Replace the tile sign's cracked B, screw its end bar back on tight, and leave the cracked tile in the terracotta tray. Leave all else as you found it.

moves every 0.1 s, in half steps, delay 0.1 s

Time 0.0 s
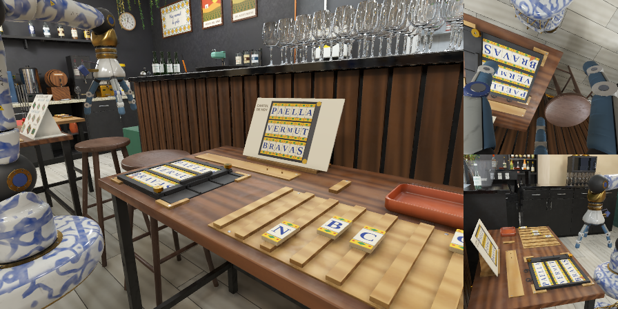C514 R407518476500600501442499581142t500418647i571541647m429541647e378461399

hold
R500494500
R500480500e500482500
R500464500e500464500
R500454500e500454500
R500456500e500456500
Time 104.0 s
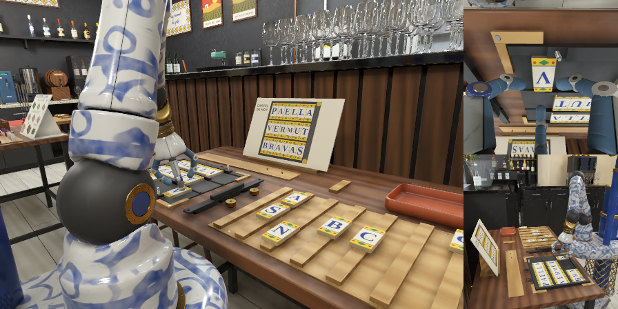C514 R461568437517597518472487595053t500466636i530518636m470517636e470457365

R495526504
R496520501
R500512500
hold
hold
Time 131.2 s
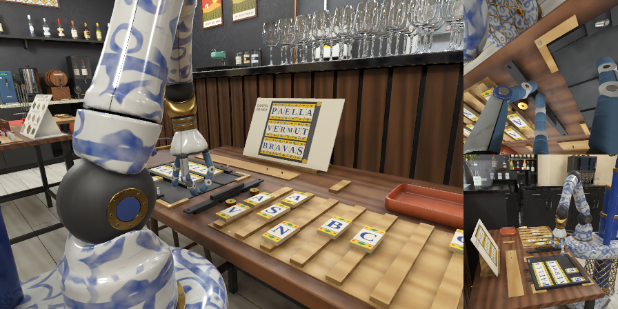C514 R473566421510599492525506597069t500485647i583548639m486508647e479456360

hold
hold
R494500506502494499500t500488500i485491507m492505496
R489502512504486499500t500476494i480488507m483510489
R485502519505480496500t500479494i481489505
R482504522507478496500i487492501m487508497
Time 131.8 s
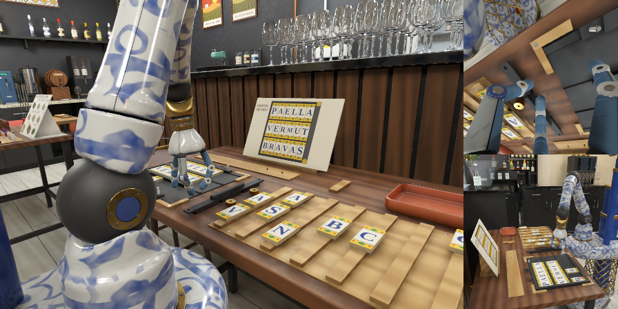C514 R472566422511599493521505598072t500473646i571541645m480511642e480457361

R480504523510476497500t500499495i489493501m495503499
R482504522510476497500t500503495i489494500m499501499
R482502522510476497500i489494500
R482504522509476495500i490494500
R482504522509478495500i490494500
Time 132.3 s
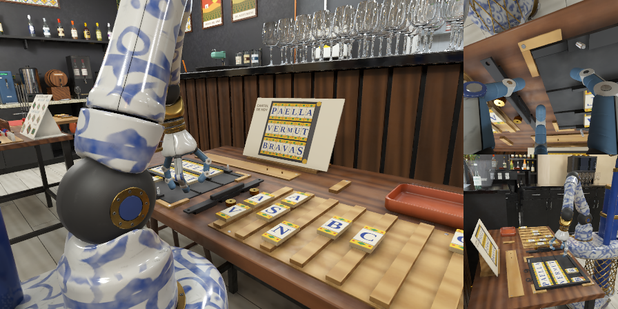C514 R467567429515599503500497600070t500465637i551530647m470518636e479458363

R482504522510478497500i490494500
R482502522510476497500t500499502i490494496
R482502522509476495500t500496505i490494492
R485502519508480498500t500501502i492495497m504497499
R488502514506486498500t500516494i480488497m518489491
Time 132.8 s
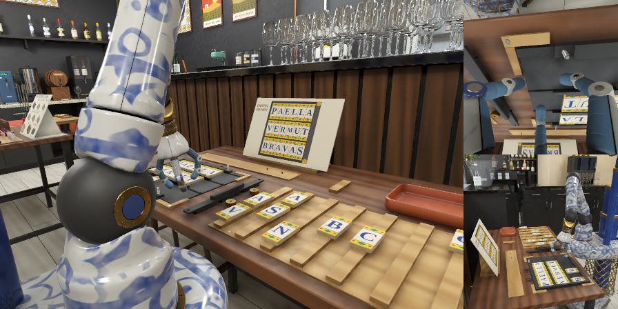C514 R462568435517598514478490597059t500463639i535520643m470518636e477458365

R494502508504492499500t500502496i497499495m499500500
Rt500507496i488493490m507496496
R500500500t500492501i507504496m490506504
Rt500495501i507504500
hold
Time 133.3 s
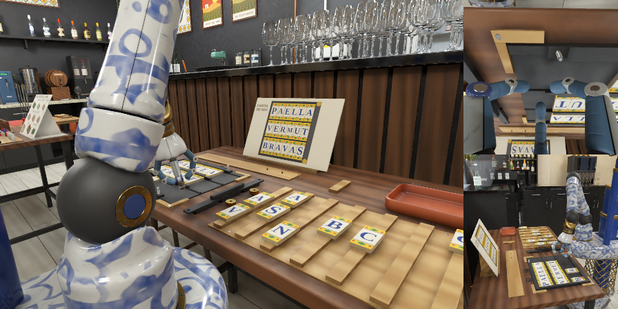C514 R461568437517597518472487595037t500471635i522513634m478513633e477458366

hold
hold
R495480504t500497504i505503506m495503506
R488464508500502500500t500490510i509506510m491505510
R485468513496512501500t500485509i513507509m487507509
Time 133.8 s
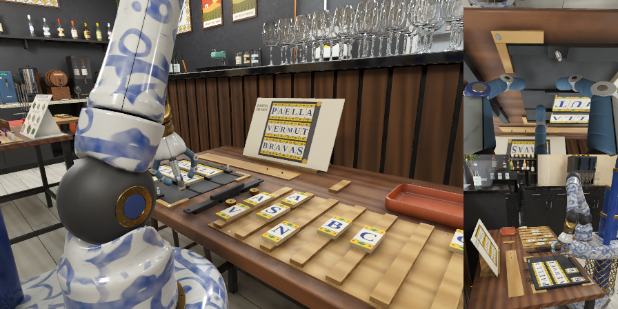C514 R460567437516597518472487595056t500465637i531518638m469518638e477458365

R480484517491522505500t500483506i514508505m486508505
R472494525489530505500t500488501i511506501m489507501
R464498532489534505500t500492500
R458500534487536506500m497502500
R458500534487536506500i501501500
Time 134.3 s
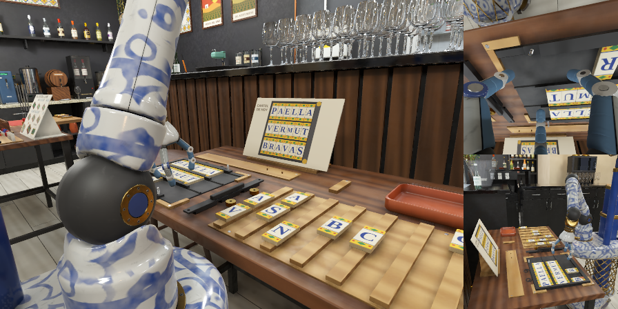C514 R454562442516598508492494599097t500444647i549528647m451528646e476462373

R459500531489534505500
R463500530489532505500
R470500524491524505500
R478500517495518504500
R488500510
